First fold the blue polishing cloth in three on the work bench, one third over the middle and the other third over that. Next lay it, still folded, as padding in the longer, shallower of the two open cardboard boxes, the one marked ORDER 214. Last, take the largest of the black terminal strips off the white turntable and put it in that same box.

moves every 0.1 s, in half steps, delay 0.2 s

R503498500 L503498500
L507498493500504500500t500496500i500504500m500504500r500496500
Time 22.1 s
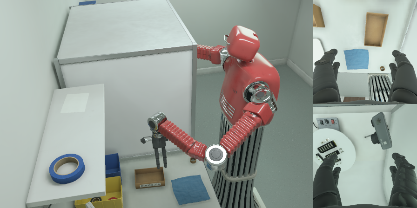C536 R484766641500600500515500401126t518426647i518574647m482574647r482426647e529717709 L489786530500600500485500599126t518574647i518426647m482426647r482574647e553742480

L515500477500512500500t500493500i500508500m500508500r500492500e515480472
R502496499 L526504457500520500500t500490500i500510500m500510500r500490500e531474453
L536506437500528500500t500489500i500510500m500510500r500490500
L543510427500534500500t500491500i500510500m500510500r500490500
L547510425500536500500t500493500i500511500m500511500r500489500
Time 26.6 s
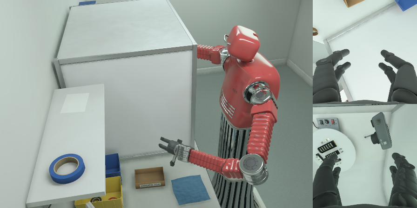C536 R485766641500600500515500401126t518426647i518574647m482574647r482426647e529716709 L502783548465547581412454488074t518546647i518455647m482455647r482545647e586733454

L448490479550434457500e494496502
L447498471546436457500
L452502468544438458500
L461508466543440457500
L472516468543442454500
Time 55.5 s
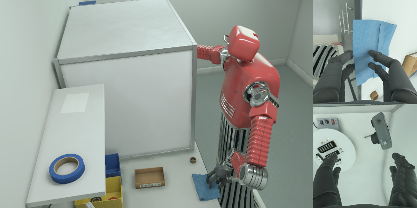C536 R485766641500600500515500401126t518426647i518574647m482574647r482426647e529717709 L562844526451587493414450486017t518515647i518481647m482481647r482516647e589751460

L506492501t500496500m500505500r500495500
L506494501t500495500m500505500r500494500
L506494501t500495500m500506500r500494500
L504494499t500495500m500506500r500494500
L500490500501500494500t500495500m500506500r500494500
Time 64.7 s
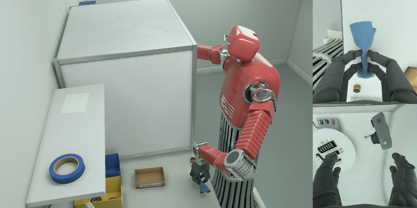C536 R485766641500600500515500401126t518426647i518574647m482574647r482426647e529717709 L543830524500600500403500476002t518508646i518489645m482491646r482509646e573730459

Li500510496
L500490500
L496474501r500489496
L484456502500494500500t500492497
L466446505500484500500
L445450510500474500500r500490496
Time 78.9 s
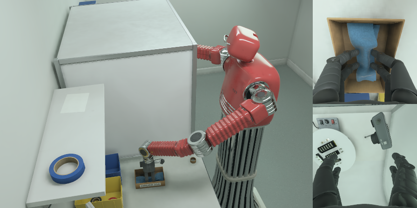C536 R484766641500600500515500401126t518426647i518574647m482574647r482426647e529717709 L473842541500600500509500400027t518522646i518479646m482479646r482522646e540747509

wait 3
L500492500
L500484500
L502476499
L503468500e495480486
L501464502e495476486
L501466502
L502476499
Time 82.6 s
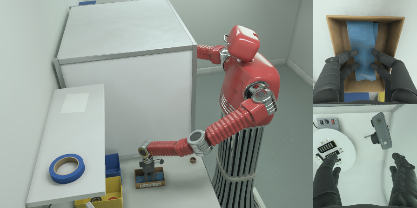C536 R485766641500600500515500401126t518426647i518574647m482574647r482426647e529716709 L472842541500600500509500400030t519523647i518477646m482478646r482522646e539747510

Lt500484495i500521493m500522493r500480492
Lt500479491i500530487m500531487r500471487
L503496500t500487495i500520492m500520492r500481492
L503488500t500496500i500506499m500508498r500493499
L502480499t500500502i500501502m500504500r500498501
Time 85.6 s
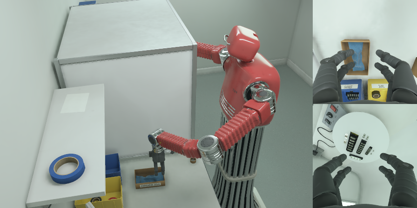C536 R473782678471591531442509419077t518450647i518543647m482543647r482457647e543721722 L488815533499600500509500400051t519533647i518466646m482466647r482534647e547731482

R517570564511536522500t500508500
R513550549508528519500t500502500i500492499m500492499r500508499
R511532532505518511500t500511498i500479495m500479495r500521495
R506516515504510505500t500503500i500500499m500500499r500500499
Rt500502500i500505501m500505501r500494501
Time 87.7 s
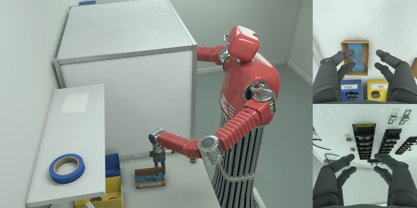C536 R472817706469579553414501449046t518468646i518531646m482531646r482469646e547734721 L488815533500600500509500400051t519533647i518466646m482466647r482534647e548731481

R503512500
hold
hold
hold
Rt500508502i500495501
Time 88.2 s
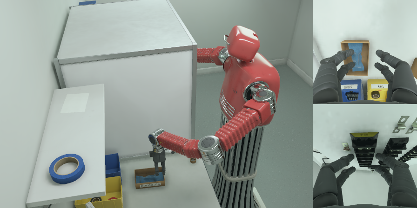C536 R472822706469579553414500449050t518468646i518533647m482533647r482467646e546736720 L488815533500600500509500400051t519533647i518466646m482466647r482534647e548731481

Rt500512500i500490498
Rt500512499i500490498
Rt500514497i500490498
Rt500513497i500490497
Rt500512498i500490497
R500498500t500510499
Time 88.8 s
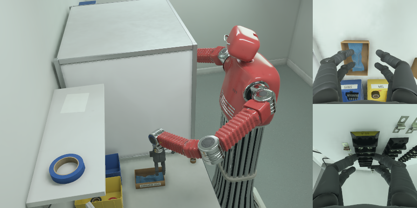C536 R472822706469579553414500449029t518480646i518525645m482533647r482467646e546736720 L488815533500600500509500400051t519533647i518466646m482466647r482534647e548731481

Rt500510499i500489497
Rt500511498
Rt500512497
Rt500511497
hold
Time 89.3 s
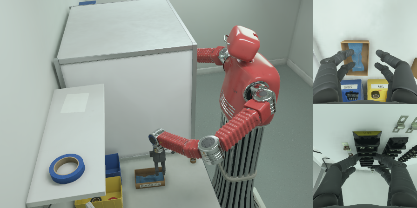C536 R472822706469579553414500449026t518485647i518527646m482533647r482467646e546736720 L488815533500600500509500400051t519533647i518466646m482466647r482534647e548731481

R502496499
R502482499
R502464499
R505444496e505472514
R509436491
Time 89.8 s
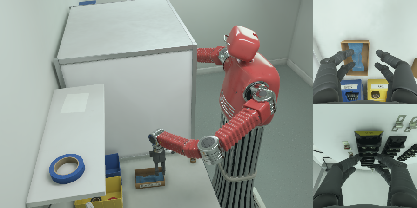C536 R472820705469579553414500449026t519487647i518529647m482533647r482467646e546735721 L488815533500600500509500400051t519533647i518466646m482466647r482534647e548731481

R509444489
R506460491 L503498500
R504480495
R503492498
hold
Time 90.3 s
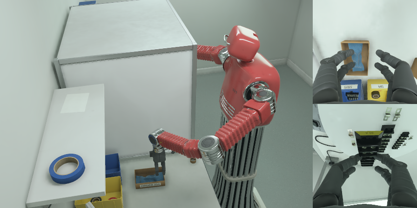C536 R473807703469579553414500449026t519487647i518529647m482533647r482467646e548730724 L489815533500600500509500400051t519533647i518466646m482466647r482534647e548731481

hold
R523492494497498492500
R547486486494496482500
R574478479492494471500
R595476471489494464500
R605474468488492459500
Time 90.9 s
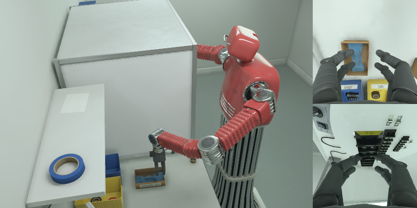C536 R478806702473582551415505447026t519487647i518529647m482533647r482467646e549728725 L488815533500600500509500400051t519533647i518466646m482466647r482534647e548731481

R611472467486492456500
R613472465483490456500
R615474464480488455500
R609480456478484459500e518482512
R603488445475478461500
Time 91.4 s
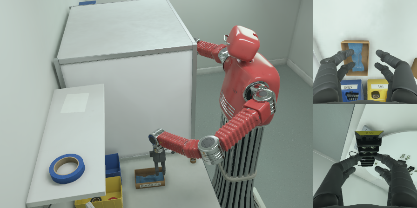C536 R507800693502592539426527439026t519488647i518529647m482533647r482467646e556723731 L488815533500600500509500400051t519533647i518466646m482466647r482534647e548731481

R585498434469468468500
R567510425465462479500
R553518420462458488500
R544522421463456492500
R540522422463456497500
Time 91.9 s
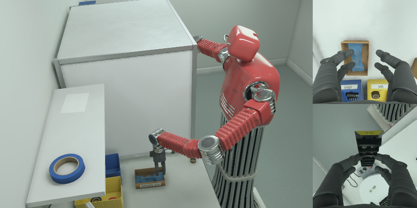C536 R532799677523595519454528416026t519488647i518529647m482533647r482467646e560721733 L489815533500600500509500400051t519533647i518466646m482466647r482534647e548731481

R539522418463456500500
R539520420464458501500
R539522420464458504500
R538520423465458506500e486522488
R538520423466458507500e484526484
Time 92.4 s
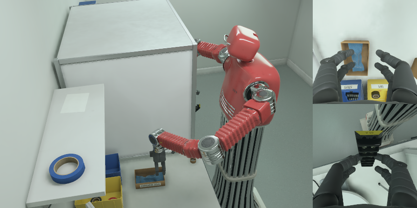C536 R544807652522597493498493400025t519488647i518529647m482533647r482467646e557728730 L489815533500600500509500400051t519533647i518466646m482466647r482534647e548731481

R536518420465460510500e483530480
R537516424467462512500
R536516434469462515500
R531514451470464517500
R530512456470466517500
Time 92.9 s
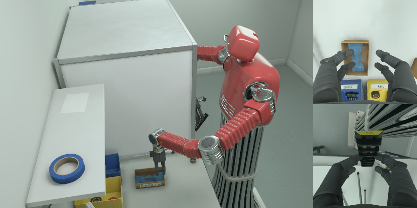C536 R552812632521594473533467411025t519488647i518529647m482533647r482467646e553735726 L488815533500600500509500400051t519533647i518466646m482466647r482534647e548731481

R528512457471466518500
R527510456474468521500
R523508456475470523500
R521506453475470523500
R521506450478472524500
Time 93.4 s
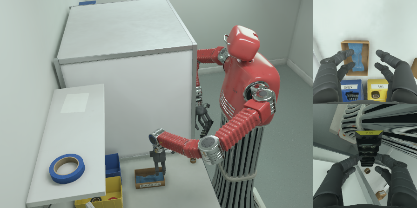C536 R560816618517588455565456438025t519488647i518529647m482533647r482467646e554741723 L489815533500600500509500400051t519533647i518466646m482466647r482534647e548731481

R519502447479474525500
R515500445478476528500
R512500442481480528500
R510498436483480527500
R504496433485484523500
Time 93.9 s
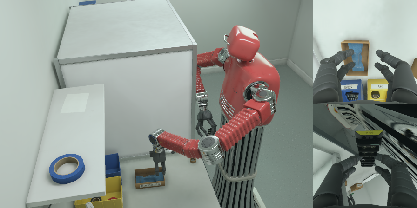C536 R564818604511580441587464467025t519488647i518529647m482533647r482467646e554750718 L489815533500600500509500400051t519533647i518466646m482466647r482534647e548731481

R500496431485488521500
R495496432486492518500
R491494430484496516500
R489492429487500512500
R488494432490502510500
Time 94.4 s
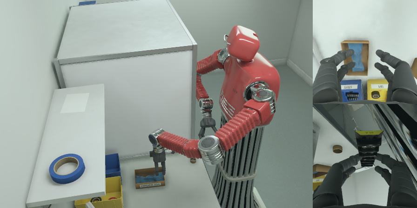C536 R565818585503572430597480484025t519488647i518529647m482533647r482467646e551762706 L489815533500600500509500400051t519533647i518466646m482466647r482534647e548731481

R487496431491504509500
R485498432493506507500
R484500433495510506500
R482504434499512506500
R482512437505514504500
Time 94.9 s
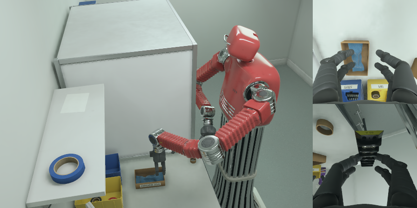C536 R561817566495565424598488484025t519488647i518529647m482533647r482467646e551774692 L489815533500600500509500400051t519533647i518466646m482466647r482534647e548731481

R479520436508518504500
R477528438512520503500
R475536444515520504500
R471550457520522503500
R472558471523524501500
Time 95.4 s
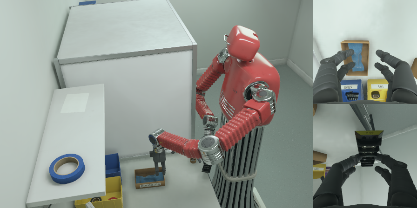C536 R554822548482568429595493469025t519488647i518529647m482533647r482467646e554784672 L489815533500600500509500400051t519533647i518466646m482466647r482534647e548731481

R483554483516516501500
R494546495
R501534502
R502522503
hold
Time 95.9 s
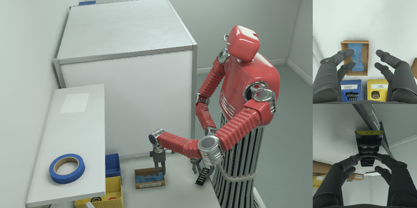C536 R548837541471577443589500455025t519488647i518529647m482533647r482467646e558788657 L489815533500600500509500400051t519533647i518466646m482466647r482534647e548731481

hold
R500502500t500506498i500489497
Rt500502499i500496499
Rt500499500i500501500
Rm500501500r500499500
R503500500t500498500i500501500m500502500r500498500
Ri500501500
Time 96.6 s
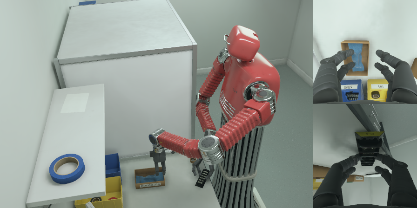C536 R548840541471576442589500455027t519487647i518531647m482534647r482467646e559788657 L489815533500600500509500400051t519533647i518466646m482466647r482534647e548731481

Rt500496500i500503500m500504500r500496500
Rt500490500i500508500m500507500r500493500
Rt500482500i500512500m500510500r500490500
Rt500479499i500511500m500510500r500489500
Rt500486499i500506500r500493500
Rt500494500i500501500m500502500r500497500
Ri500498500m500499500r500501500
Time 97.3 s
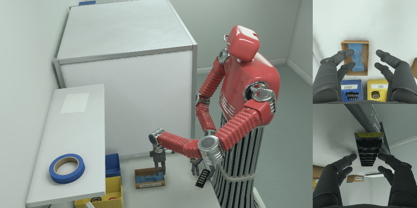C536 R548840541471576442589500455055t519470647i518541647m482543647r482457647e559789657 L489815533500600500509500400051t519533647i518466646m482466647r482534647e548731481

Ri500497500m500498500r500502500
Rt500501500i500497500m500497500r500503500
Ri500497500m500497500r500503500
Ri500497500m500497500r500503500
Ri500496500m500497500r500503500
Rm500497500r500503500
Rm500496500r500504500
hold
Rm500496500r500504500
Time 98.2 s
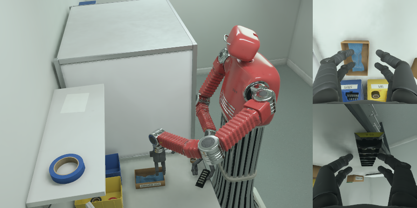C536 R548840541471576442589500455056t519464647i518537647m482541647r482459647e559789657 L489815533500600500509500400051t519533647i518466646m482466647r482534647e548731481

Rr500503500
Rm500497500r500503500
hold
R500494500
R500488500
R501476502
R501468502
R500476500
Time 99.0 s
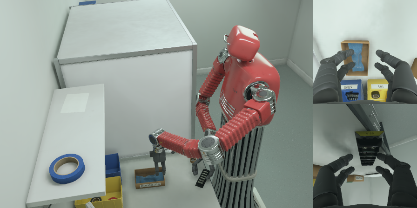C536 R548839541471576442589500455055t519465647i518536647m482536647r482464647e559788657 L489815533500600500509500400051t519533647i518466646m482466647r482534647e548731481

hold
hold
hold
R505478504497498500500
R509456509494496499500
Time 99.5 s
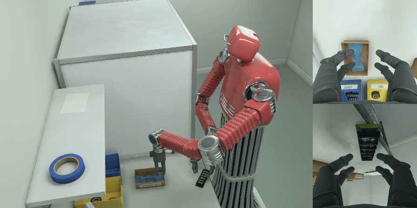C536 R548835541471576442589500455055t519465647i518536647m482536647r482464647e558788657 L489815533500600500509500400051t519533647i518466646m482466647r482534647e548731481

R518444514487488499500
R525444521483482500500
R530448538482482496500
R529454553483486490500
R528462563484490484500
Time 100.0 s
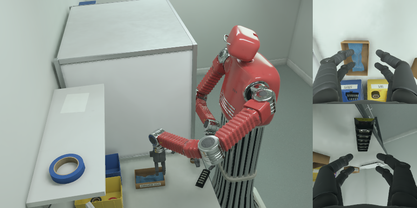C536 R553823545478570433593495464055t519465647i518536647m482536647r482464647e555786664 L489815533500600500509500400051t519533647i518466646m482466647r482534647e548731481

R529468571485494479500
R528474573489496474500
R528478576493498470500
R525482576495502466500
R523484577500504463500
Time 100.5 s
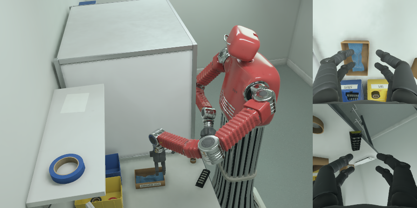C536 R561815563495564423592474472055t519465647i518536647m482536647r482464647e555778688 L489815533500600500509500400051t519533647i518466646m482466647r482534647e548731481

R519488578504506460500
R514488578508508460500
R512490578512510459500
R506492577516512461500 L506498501500498500500
R501494576518512467500 L522500504500490500500
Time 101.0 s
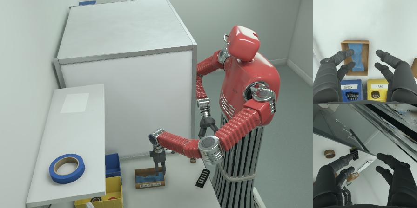C536 R566811584513564425576444465055t519465647i518536647m482536647r482464647e555764708 L489815533500600500509500400051t519533647i518466646m482466647r482534647e548731481

R495494575521512470500 L543502506500480500500
R491494576523512474500 L569504507500468500500
R486494577525514477500 L589508510500458500500e533504464
R482496574528514480500 L599510510500454500500
R478496572528514485500 L600508512500454500500
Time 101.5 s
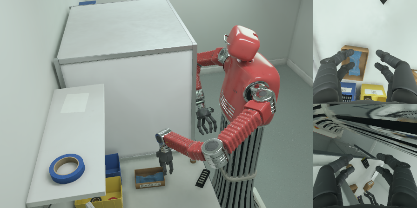C536 R565810605524572435552434446055t519465647i518536647m482536647r482464647e556747721 L500816534499600500527500404051t519533647i518466646m482466647r482534647e551732477

R476496569529512489500 L598508513502454499500
R475496568530514491500 L600510512500454497500
R474498566530514493500 L600510512499454498500
R472498564531514495500 L598510513500454500500e535520480
R470498558532514497500e496476505 L597508512500454500500e534520483
